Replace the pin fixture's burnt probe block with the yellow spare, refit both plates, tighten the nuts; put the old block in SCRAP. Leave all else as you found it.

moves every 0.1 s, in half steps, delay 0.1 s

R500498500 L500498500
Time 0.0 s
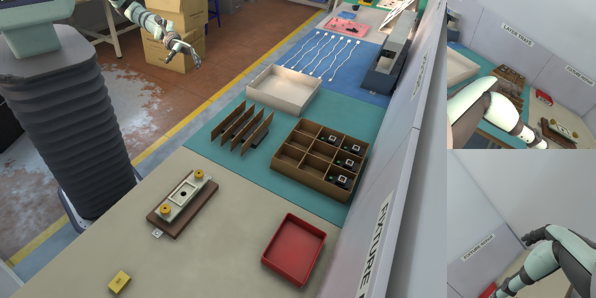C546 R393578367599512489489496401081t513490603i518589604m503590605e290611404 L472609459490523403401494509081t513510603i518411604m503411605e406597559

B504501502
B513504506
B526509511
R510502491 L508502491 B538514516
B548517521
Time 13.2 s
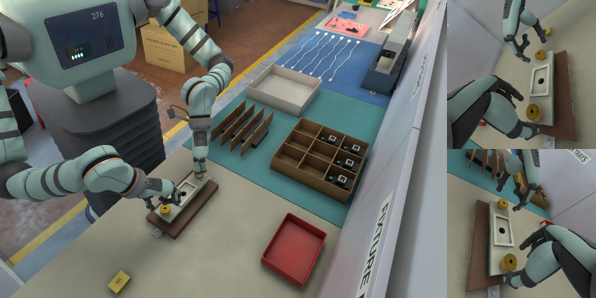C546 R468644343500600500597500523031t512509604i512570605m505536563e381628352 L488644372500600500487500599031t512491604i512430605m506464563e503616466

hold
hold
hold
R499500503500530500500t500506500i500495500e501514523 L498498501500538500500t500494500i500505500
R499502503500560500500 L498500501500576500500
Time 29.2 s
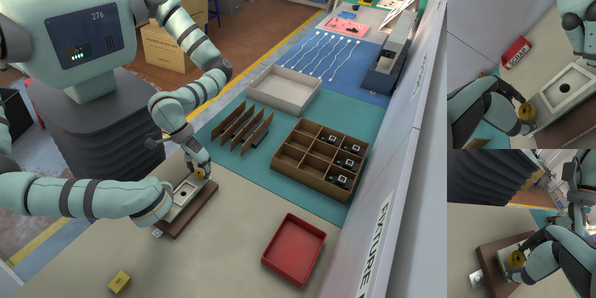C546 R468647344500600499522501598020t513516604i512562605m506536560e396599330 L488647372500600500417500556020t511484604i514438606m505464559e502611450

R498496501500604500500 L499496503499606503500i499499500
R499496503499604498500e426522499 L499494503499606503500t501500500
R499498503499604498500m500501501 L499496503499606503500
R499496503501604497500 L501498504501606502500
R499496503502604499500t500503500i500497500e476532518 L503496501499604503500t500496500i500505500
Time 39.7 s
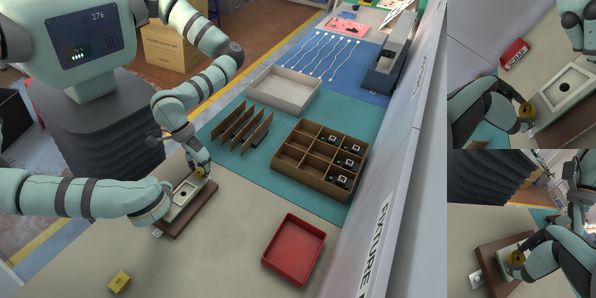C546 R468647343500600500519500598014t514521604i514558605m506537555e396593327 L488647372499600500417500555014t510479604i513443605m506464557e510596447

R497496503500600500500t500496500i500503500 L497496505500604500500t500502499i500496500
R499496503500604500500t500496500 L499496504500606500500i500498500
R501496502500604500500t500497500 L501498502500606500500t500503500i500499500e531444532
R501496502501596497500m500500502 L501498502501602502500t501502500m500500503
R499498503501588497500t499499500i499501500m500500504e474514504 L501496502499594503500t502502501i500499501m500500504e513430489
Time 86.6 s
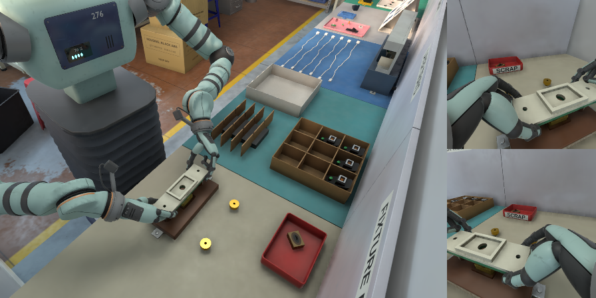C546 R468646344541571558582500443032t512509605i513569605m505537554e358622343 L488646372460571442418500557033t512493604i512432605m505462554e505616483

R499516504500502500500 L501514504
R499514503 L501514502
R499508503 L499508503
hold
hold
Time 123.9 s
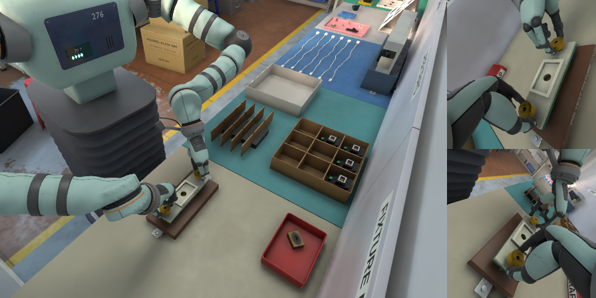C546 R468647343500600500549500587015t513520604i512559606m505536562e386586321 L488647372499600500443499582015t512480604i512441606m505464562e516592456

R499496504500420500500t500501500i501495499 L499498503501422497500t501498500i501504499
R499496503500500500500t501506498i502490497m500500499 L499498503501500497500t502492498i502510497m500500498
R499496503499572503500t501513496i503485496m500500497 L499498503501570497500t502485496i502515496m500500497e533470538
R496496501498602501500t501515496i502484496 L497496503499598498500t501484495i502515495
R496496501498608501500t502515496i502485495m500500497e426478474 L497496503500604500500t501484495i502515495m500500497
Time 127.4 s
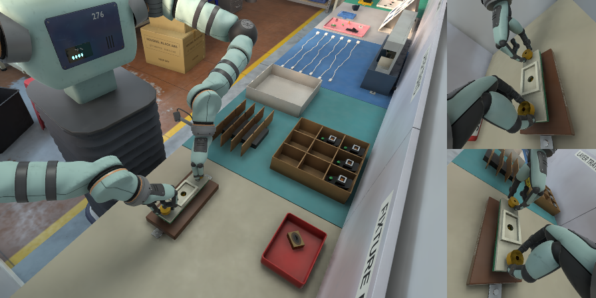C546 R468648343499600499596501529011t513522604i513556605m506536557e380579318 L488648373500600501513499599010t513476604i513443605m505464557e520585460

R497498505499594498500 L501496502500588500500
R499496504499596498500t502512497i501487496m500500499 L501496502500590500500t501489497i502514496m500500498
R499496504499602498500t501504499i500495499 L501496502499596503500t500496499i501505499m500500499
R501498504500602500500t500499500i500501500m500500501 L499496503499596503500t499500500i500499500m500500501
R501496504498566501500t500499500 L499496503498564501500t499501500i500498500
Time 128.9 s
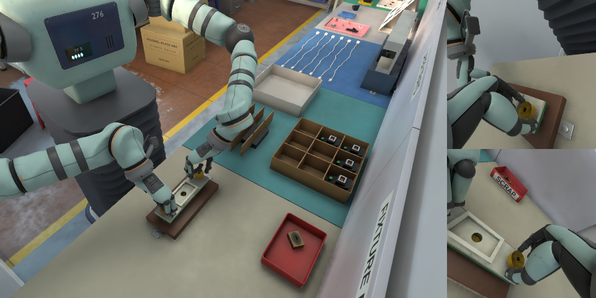C546 R468648344500600500577500436021t513516604i513563606m506536562e384596325 L488648372500600501587500549021t513484604i513437606m505464562e517585450

R499496503502404499500 L499496503498408501500
R498496501502410499500 L497496505498414501500
R498496501501410497500e505438482 L495496504501414502500e504506520
R500496500501410497500 L496496501501412502500
R501494497500410500500 L500498500497410499500
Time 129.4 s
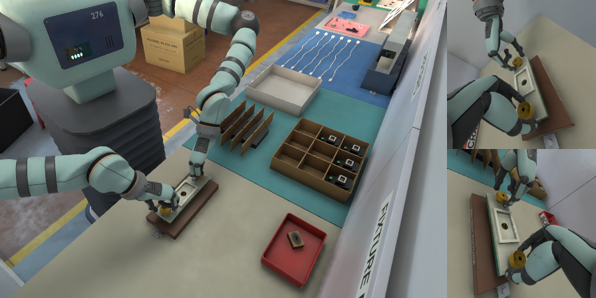C546 R467648344499600500598501518021t513516604i513563606m506536562e378583319 L488648373500600502521498598021t513484604i513437606m505464562e521579458

R501494497500408500500 L502496499497408499500
R501494502502404499500t500504500i500495500 L502496499499404498500t500496500i500505500
R499494504502398499500t500505500i500494500 L500498500499398498500t500495500i500506500
R499496504502392499500i500494500 L500498500499394498500i500506500
R499498504502392499500t500504500i500495499 L501498502501394497500t500496500i500505500e449542433
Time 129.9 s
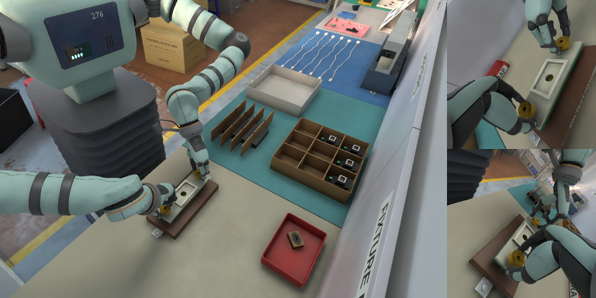C546 R468648343499600500546501589015t513520604i513559606m506536562e388583321 L488647372499600500436499577016t513481604i513441606m505464562e516593455

R499498504500418500500t500504500i500498499 L499498503501420497500t500496500i500501499
R499496503498500501500t500504499i501493498 L499496503501502497500t500497499i500506498
R499496503498576501500t501510497i502487497m500500498e439492476 L497496505502576499500t501491498i502511497m500500498
R497496503498608501500t502515496i503482495m500500497 L497496505501606497500t501486496i502516496m500500497
R496496501500610500500i502484495 L499496503499610498500t500485496i502517495
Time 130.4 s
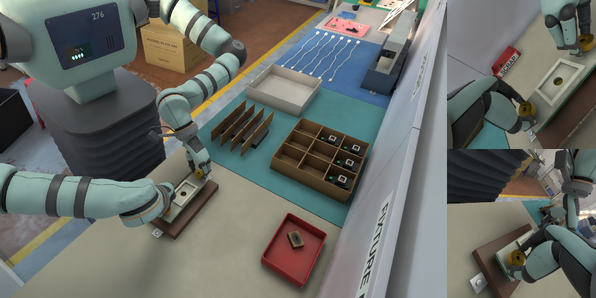C546 R468648343499600500539501592012t511522604i513556605m506536561e394584323 L488648372499600500432499573012t514478604i513443605m505464561e512596450

R496496501499602498500t504515496i502484495m500500497 L499496503500604500500t500487496i502518495m500500497e537448543
R496496501499596498500m500500497 L499496503501598502500t500487496m500500497
R495496504502592499500e476478491 L499496504501592502500
R494496508504586499500m500500497e472532503 L499496504499588503500m500500497e512432486
R496496508501586497500e475566512 L501496502498586501500
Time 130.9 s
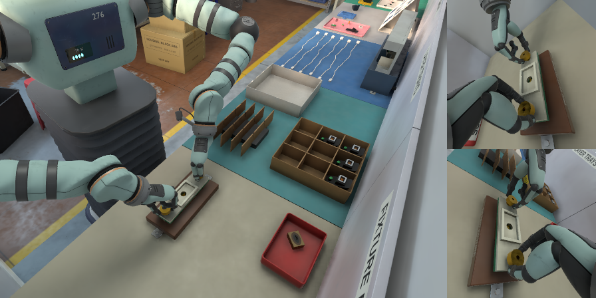C546 R468648343498600500597502525011t511522604i514556605m506536557e381577318 L488648373500600501518499598011t513476604i512442606m505464557e521583460

R496496506499588498500 L503496501497584499500e495496478
R497494505499588498500t505514496m500500498 L501496502500584500500t501488497m500500498
R500496506499594498500t502506498i500492498m500500499 L501496502501592502500t500494499i502508498m500500499
R500496506499602498500t499499500i500499500m500500501 L501496502501602502500t499500500i500499500m500500501
R500494506499552498500t499499500i500501500 L499496503498552501500t499500500
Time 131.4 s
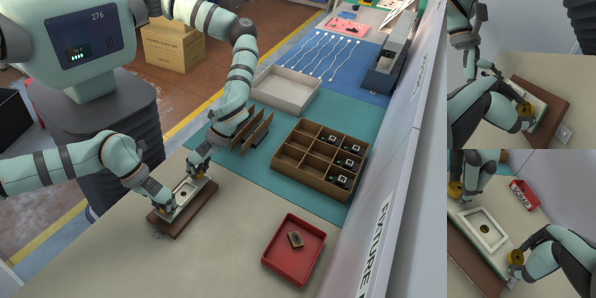C546 R468648343499600501583501444012t512522604i513557605m506536554e380592322 L488648372500600501585499553012t513477604i512443606m505464554e519582453

R501494504497464499500t500498500i501502500 L499496503498464501500t499501500i500499500
R499496504497416499500t501498500i501502500 L499496503501414497500t499502500i500498500
R497496505499408498500t500497500i500503500 L499496503499408498500t499503500i500497500
R499496503502412499500t500497500i500503500 L499496503498412501500t500504500i500496500m500500503
R501496502502416499500e503438482 L495498504499418503500t500504500m500500504e506482513
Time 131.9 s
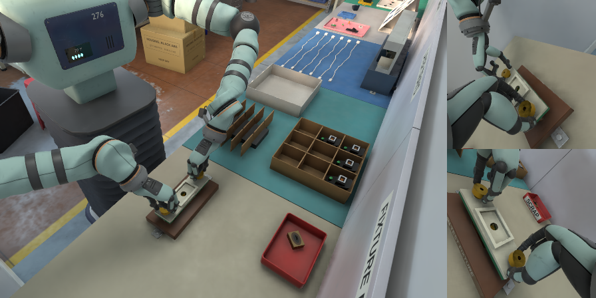C546 R467648344499600499599501483017t511519604i514560605m506536556e378589321 L488648373501600501555498583017t512480604i512439606m505464556e521578456

R501496502503418497500m500500501 L494498502501422502500m500500505e497542524
R500494500501420497500t501499500m500500504 L498496501500420500500i500500499m500500504
R501494497500416500500i499500500m500500505 L503496501497412499500
R502494499500410500500t502501501i499499500m500500506 L503496501497408499500t500498501i500503500
R499494504504402499500t501504501i499495500 L500498500499400498500t500495500i500504500
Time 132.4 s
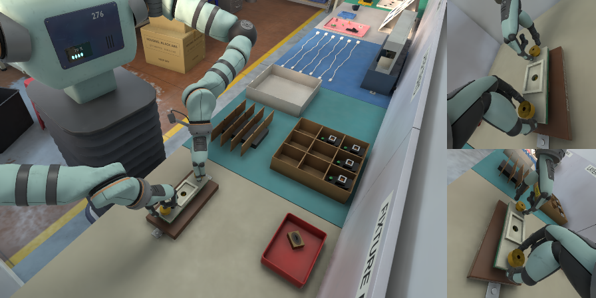C546 R468648343499600499582502558020t512517604i513562605m506536560e382578319 L488647373499600501480499598020t512483604i512437605m505464562e520585459

R499496504504394499500 L500498500501392497500
R499498504502390499500t500505500i500495500 L498498501501390497500t500495500i500505500
R499496504499394498500t500503499i500497499 L499498503499394498500t500496500i500505500
R499496504498462501500t501507498i501493498m500500499 L499498503499464498500t500499500i500503500
R499496503499552503500t501512497i502488497m500500497 L499498503501552497500t501495499i501505499
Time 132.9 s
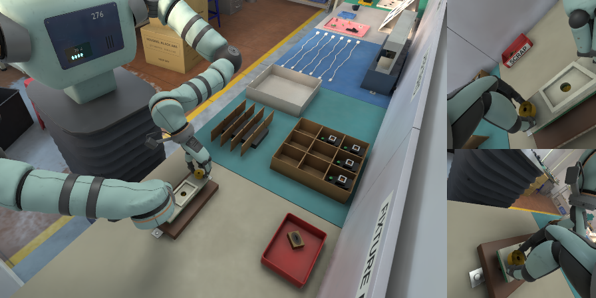C546 R468648343501600501503499600013t513521605i513558605m506536562e400585326 L488647372499600499410500544014t511479605i512441606m505464562e508599447

R497496503498600501500t501515496i502485496e421490469 L497496503501598497500t502488497i502511497m500500498e549458553
R496496501498610501500m500500497 L497496503500610500500t502483495i502515495m500500497
R496496501500606500500t503516495i502485495m500500497 L499496503500606500500t501485495
R498496501499598498500 L499496504500600500500t501485495i503516495m500500497
R497496503499592498500m500500497 L499496503501594502500t500486496i503517495m500500497
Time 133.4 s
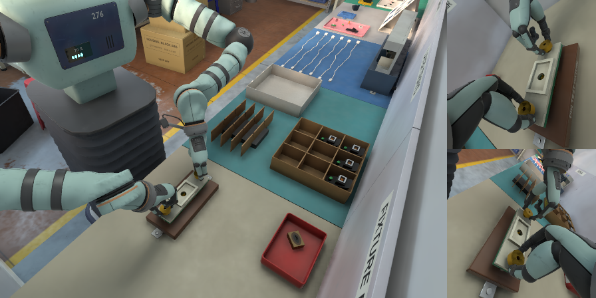C546 R468648343499600499580502560010t512523604i513556605m506536558e384581320 L488648373501600501477500597010t514476604i512443605m506464559e518591458

R496496506501586497500e474512498 L499496503501590502500e518432490
R496496506501584497500e470562510 L499496503501586502500t499489497i502515496m500500497
R497496503499588498500i502485496m500500497 L500496500500584500500t500493499i502511498
R499496503499590498500 L500494500498586501500t500494499i502510498m500500497
R499496504499594498500t503509498i501490498m500500499 L501496502498592501500t499496499i501505499m500500499
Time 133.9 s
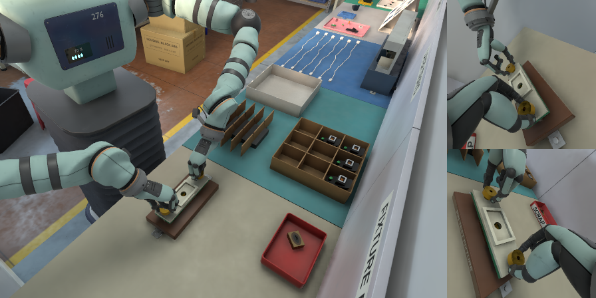C546 R468648343499600500598501482010t511524604i513557605m506536555e377586320 L488648372501600501556499583011t514477604i512443605m506464555e521577457

R499496504500602500500t500501500i500498500m500500502 L499496503501602502500t499498499i500501499m500500501
R501496502498574501500t500499500i500501500 L497496503501576502500t499500500i500499500
R499496503498490501500t500499500 L496496501498492501500t498501500i500499500
R497498503498424501500t501499500i500502500 L498496501499424498500t498501500i500499500
R497496503498406501500t501498500i500503500 L499496503499408498500t498502500i500498500
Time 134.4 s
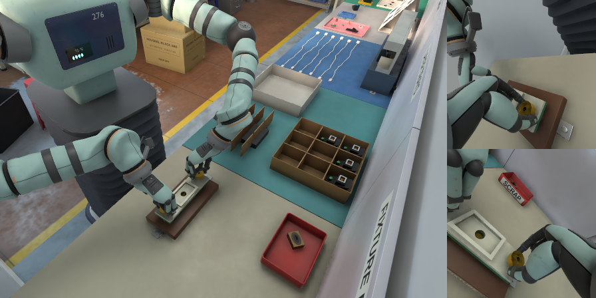C546 R468648344500600501584500446014t511521604i513558605m506536556e382595324 L488648372500600501583499555014t514478605i512440605m506464555e517583451

R499496503500408500500t500497500i500504500 L497496503500412500500t499503500i500497500
R498498501502412499500i500503499e498442482 L497498503501416502500t500504500m500500501e509472514
R498498501502416499500t500497500m500500501e516434484 L495498504499418503500t499504500i500499500m500500504e500532525
R500496500499418498500t501498500m500500503 L496498501498418501500t500503500m500500505e492572528
R501494497499414498500i499500500m500500505e528494501 L503496501497412499500m500500505
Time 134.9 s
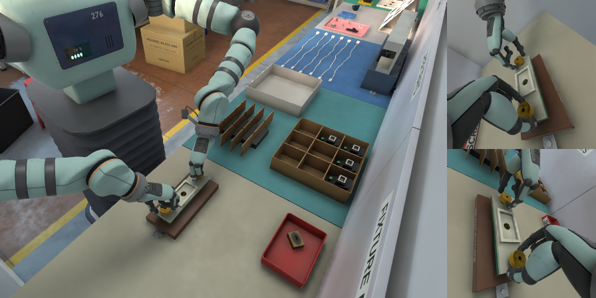C546 R468648344499600500597501525019t511518604i513562605m506536556e379581319 L487648373500600501517499599019t513482605i512437605m506464558e521579458

R500494500500410500500t501501500i499501500m499500505 L503496501499408498500t500498500m500499504
R499494504502402499500t501505500i499497500 L500496500499402498500t500494500i501505500
R499496504502394499500 L500498500499394498500
R499496504502390499500 L500498500501390497500t500495500i501505500
R499496504500390500500t500503500i500497500 L501498502501390497500t500499500i500501500e442546431
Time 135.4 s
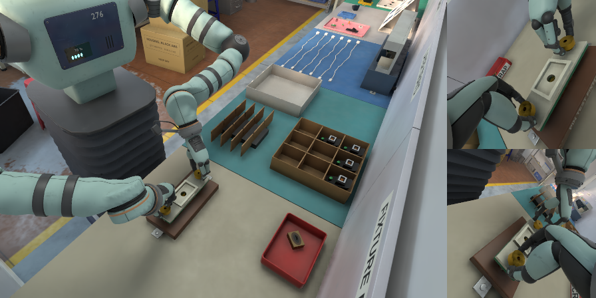C546 R468648343500600500539500592015t512521604i512561605m505536562e389584322 L488647372499600500432499573014t513478605i513441605m506463562e515595455

R501496504500446500500t500499500i500497500 L499496503501446497500t501493498i501506498m500500499
R501496504498532501500t500499500i500497501 L499498503501534497500t501487496i501512497m500500497
R497496503498586501500t500501500i500501501 L499498504501590497500t502484495i502515496
R496496501500602500500t501508499i501495499e421486471 L499496504499608498500i501513496m500500497e549452560
R498498501500606500500t501515497i502488497m500500498 L499496503500610500500t499485496i502515496m500500497
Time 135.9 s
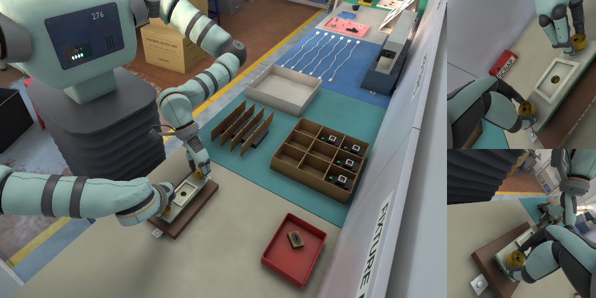C546 R468648343500600500544500590015t513520604i513559606m505536562e392585323 L488648372500600500437500578011t515476604i513443605m506463560e512597452

R498498501498606501500t501518495i502484495m501500497 L499496503501610502500
R499498503500600500500t502516495 L499496503501606502500t496487496m500500497
R497498505501592497500m500500497e475498495 L499496503499598503500
R497498505501586497500t504516495m500500497e475540506 L501496502499592503500
R499496503501586497500t507516496 L506494500500590500500t495489497i503517495m500500498
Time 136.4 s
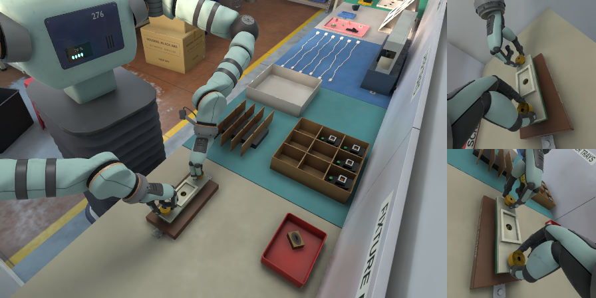C546 R468648344499600500598501519010t508524604i513557605m505536558e380578318 L487648373500600501529499596008t517473604i512443605m506463556e521582460

R500496500499586498500m500500497 L506494498498588501500
R502496499499560498500 L504494499496560501500t490490497m500500498
R502496499499526498500t509514496m500500498 L504494499498526501500
Rt511516495m500501498 L506494498500506500500t487491496i502514495m500499498
Lt494492497i501510497
